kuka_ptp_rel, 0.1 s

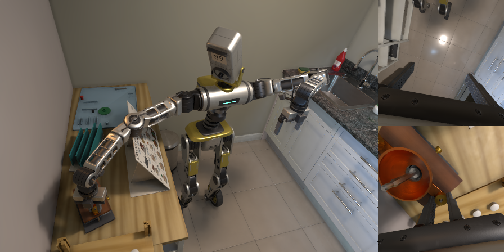R joints 97 71 -115 29 -73 83 157, 356 -709 123, 0 0 -100, 36 93 0, 24. L joints 131 45 -101 108 -57 98 -117, 365 172 343, 0 0 -100, 0 100 0, 110. Torso joints 480. Base. Camera 946 -612 1047, -68 33 -66, 36 93 8

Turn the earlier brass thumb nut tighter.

R: GRIP(15.2)
